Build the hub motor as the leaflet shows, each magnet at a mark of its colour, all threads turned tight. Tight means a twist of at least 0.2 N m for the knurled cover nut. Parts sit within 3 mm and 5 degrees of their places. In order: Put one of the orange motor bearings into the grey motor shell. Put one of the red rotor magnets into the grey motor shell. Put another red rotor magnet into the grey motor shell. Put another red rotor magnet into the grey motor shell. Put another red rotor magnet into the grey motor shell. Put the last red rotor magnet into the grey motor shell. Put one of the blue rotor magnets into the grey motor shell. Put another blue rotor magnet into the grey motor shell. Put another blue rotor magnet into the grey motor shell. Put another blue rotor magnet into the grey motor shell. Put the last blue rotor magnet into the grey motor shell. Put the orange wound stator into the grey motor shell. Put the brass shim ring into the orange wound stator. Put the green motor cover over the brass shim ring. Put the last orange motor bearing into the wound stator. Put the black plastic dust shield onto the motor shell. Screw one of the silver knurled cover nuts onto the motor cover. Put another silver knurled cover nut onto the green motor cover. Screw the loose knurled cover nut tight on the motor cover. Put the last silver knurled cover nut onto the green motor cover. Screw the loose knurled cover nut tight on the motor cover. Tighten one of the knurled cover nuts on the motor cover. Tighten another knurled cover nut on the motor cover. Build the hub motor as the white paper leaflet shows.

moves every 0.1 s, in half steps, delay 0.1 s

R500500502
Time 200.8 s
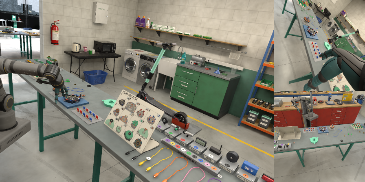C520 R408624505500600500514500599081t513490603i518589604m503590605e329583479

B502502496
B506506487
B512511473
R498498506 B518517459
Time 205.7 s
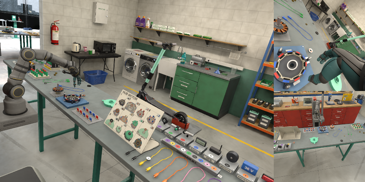C520 R390652649499600499522501598048t513509605i518569605m503570605e329585579

R513532673502480498500
R513540671502482498500
R512552663502482498500
R509582639502486500500
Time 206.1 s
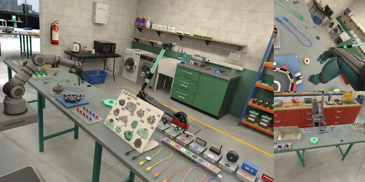C520 R392657674500600499512501599048t513509605i518569605m503570605e338601596

R505608606502488500500
R503614566
R500602536
R501568516
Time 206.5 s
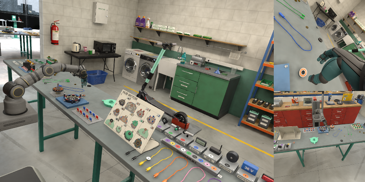C520 R393672690499600499506501600048t513509605i518569605m503570605e345620605

hold
hold
hold
hold
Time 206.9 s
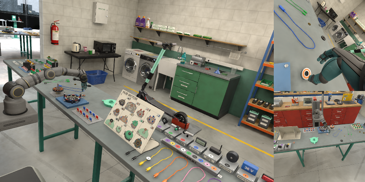C520 R393678692499600500506500600048t513509605i518569605m503570605e345623605

R500500498
hold
hold
hold
hold
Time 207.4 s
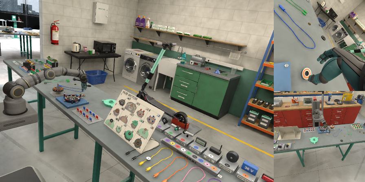C520 R393679691500600500506500600048t513509605i518569605m503570605e345622605

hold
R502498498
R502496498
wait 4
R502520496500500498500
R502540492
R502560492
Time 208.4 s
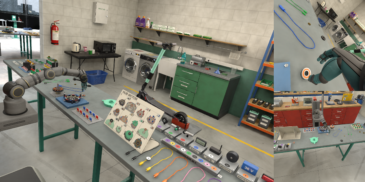C520 R393679691500600500506500600048t513509605i518569605m503570605e345622605

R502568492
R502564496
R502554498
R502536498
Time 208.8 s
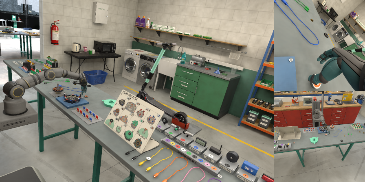C520 R394689690500600500506500600048t513509605i518569605m503570605e346625606

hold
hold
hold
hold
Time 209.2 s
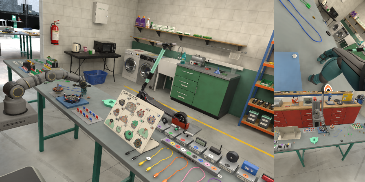C520 R394693690500600500506500600048t513509605i518569605m503570605e347626606

hold
R500472500502498500500e490488501
R500446500e492478500
R500424500
R500422498
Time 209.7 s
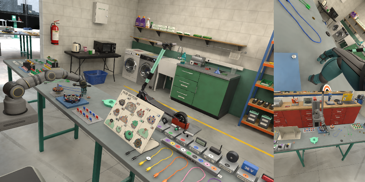C520 R394689690500600500505500600048t513509605i518569605m503570605e346624606

R500442498
hold
hold
hold
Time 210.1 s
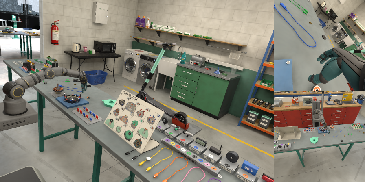C520 R394680690500600501505499600048t513509605i518569605m503570605e345621605

hold
hold
R500470498
R500440498
R500404496
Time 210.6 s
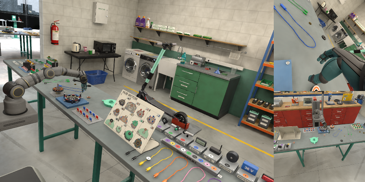C520 R394679690500600500505500600048t513509605i518569605m503570605e345620605

R500388492500506500500
R519398483500526500500
R539420474500550500500
R564460465500574500500
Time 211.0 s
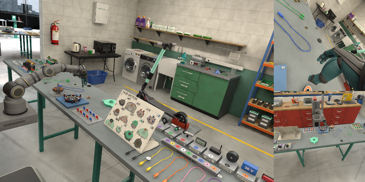C520 R394664689501600500510499599048t513509605i518569605m503570605e343614603

R576500462500586500500
R572554466500580500500
R559598473500566500500
R539614482500544500500
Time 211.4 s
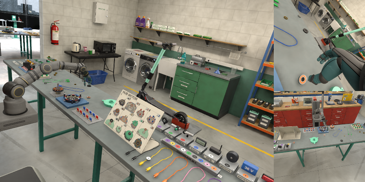C520 R405664684500600500549500587048t513509605i518569605m503570605e340613604

R520606491
R508570494
Re495514510
R500516498
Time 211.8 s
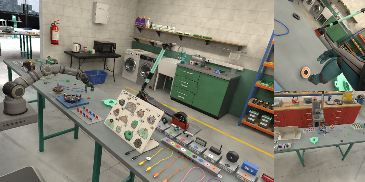C520 R408679683500600500561500579048t513509605i518569605m503570605e340617606

hold
hold
hold
R502516498
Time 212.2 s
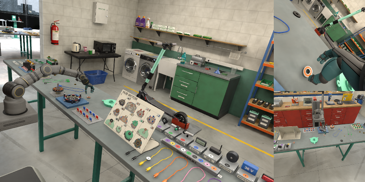C520 R408680683500600500561500579048t513509605i518569605m503570605e339617607

R502536500
R502554500
R502560500500498500500
R500556498
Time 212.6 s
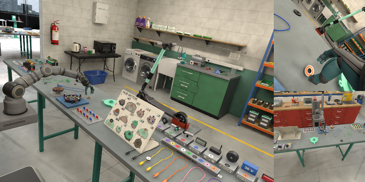C520 R408685683500600500561500579048t513509605i518569605m503570605e340620608

R500546498
R500530498
hold
hold
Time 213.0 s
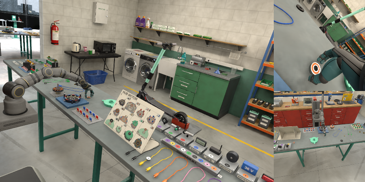C520 R408692683500600500561500580048t513509605i518569605m503570605e341622608

hold
hold
Rt500503500i500497500m500497500
Rt500505500i500495500m500495500
Ri500495500m500495500
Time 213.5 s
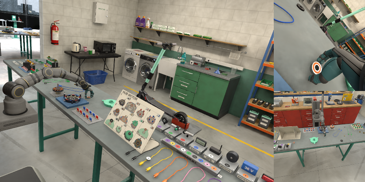C520 R408693683500600500561500580043t513511605i518567605m503568605e341622608

Rt500504500i500495500m500495500
Rt500504500i500495500m500495500
Rt500504500i500494500m500495500
Rt500504500i500494500m500495500
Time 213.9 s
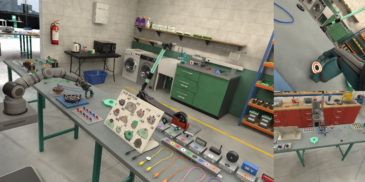C520 R408693683500600500561500580033t513516605i518561606m504561605e341622608

Rt500502500i500499500m500495500
Rt500500499m500495500
Rt500505499i500495499m500499500
Rt501514498i500490498m500498499
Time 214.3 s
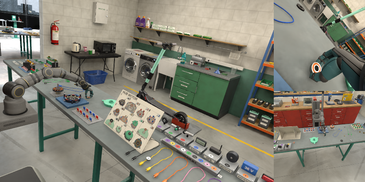C520 R408692683500600500561500580031t513515604i518559606m503558606e341622608

Rt501516497m500497498
Rt501517496i499490497m500496498
Rt501517496i499488497m500495498
hold
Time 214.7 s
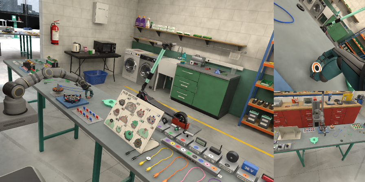C520 R408693683500600500561500580028t513518604i518558605m503558605e341622608

R502496500t501517496
R500490500i499487496m501494498
R500468498t502518495
R500442498
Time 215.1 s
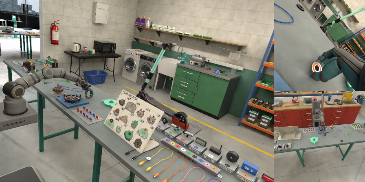C520 R408692683500600500561500580028t513518604i518558605m503558605e341622608

R500414498t502519495
R500394498t502520495i499487496
R496382494i499486496
R489380487t502521494
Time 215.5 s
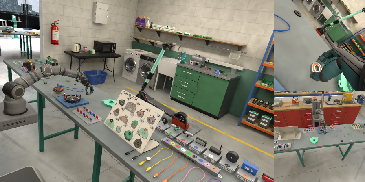C520 R408678683500600500561500580028t513518604i518558605m504558605e339616606

R470390466
R447408441t502523493i500484495m500493498
R422438416500498500500e417378440
R403466397500496500500i499484495e410378423
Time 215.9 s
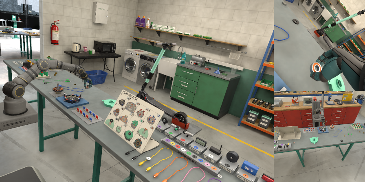C520 R402663676501600500560499580027t513518604i519558605m503558605e332602601

R394488386
R390504384500496500500
R397530391
R409556405498496502500
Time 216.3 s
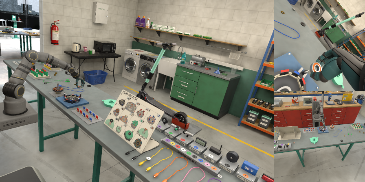C520 R387662660501600501559498581027t513518604i518558605m503558605e320586587

R437572433
R464574460498498502500
R485554481
hold
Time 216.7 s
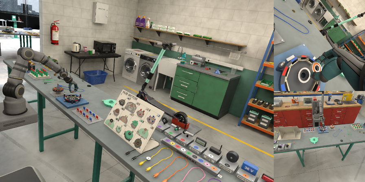C520 R379672651501600501558499581027t513518604i518558605m503558605e319583581

hold
hold
hold
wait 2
R504520498
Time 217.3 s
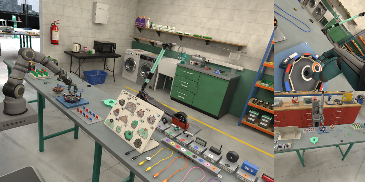C520 R378674651501600500558499581027t513518604i518558605m503558605e320584581

R506538496
R506552496
R504552498
R502544498
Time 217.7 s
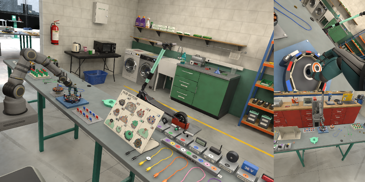C520 R379680651501600500558499581027t513518604i518558605m503558605e323585583

R500534498
hold
hold
hold
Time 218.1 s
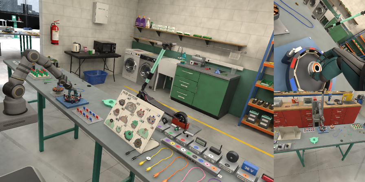C520 R379684651501600500558499581027t513518604i518558605m503558605e326586584

hold
hold
hold
R502502500
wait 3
R502504500t502517496i499488497m501494498
Rt500506499i500496499m500498499
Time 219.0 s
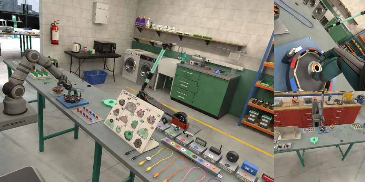C520 R379684651501600501558499581027t513518604i518558605m503558605e327586584

Rt500499500i500501500m500501500
Ri500502500m500502500
Rt500500499i500503500m500503500
Rt500499500i500504500m500503500
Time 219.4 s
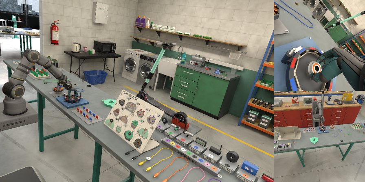C520 R379684651501600501558499581032t512515604i518559605m503560605e327586584

Rt500497500i500507500m500505500
Ri500507500
Rt500499500i500503500m500505501
Rm500505501
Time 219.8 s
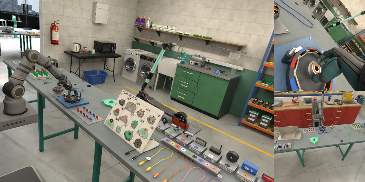C520 R379685651501600501558499581038t512513604i518565605m503562604e327586584

R500498500
R500486498m500502500
R498474494t501501500m500499500
R498474494
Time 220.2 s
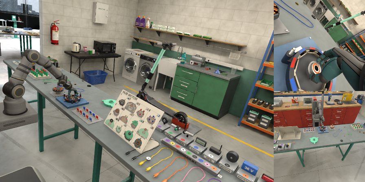C520 R379683651501600500558499581040t512513604i518565605m503566605e326586583

hold
R500492498
hold
hold
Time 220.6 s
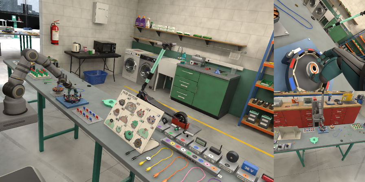C520 R379681650501600500558499581039t513514604i518565605m503565605e324585583

Rt500502500i500498500m500497500
Rt500508500i500492500m500492500
Rt500512500i500489500m500488500
Rt500511500i500489500m500489500
Rt500503499i500498499m500499499
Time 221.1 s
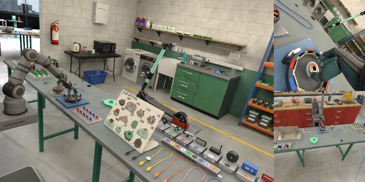C520 R379681650501600500558499581021t513522604i518556605m503556605e324585583

Rt501517495i499489497m500494498
Rt500502500i500497500m500497500
Ri500499501m500497501
Rt500504499i500498500m500498500
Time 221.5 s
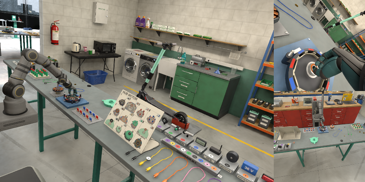C520 R379681650501600500558499581006t513531603i518549604m503551605e324585583

Rt502522490i499486494m501492496
Rt500502500i500499500m500499500
R502504500t499491503i500505502m500503501
R502508500
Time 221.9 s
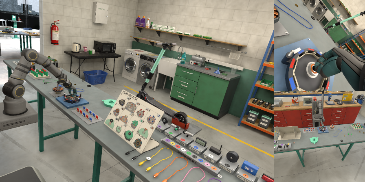C520 R379681650501600500558499581000t513537602i517547604m504547604e324585583

R502512500
R502514500
R500514500
R500518500
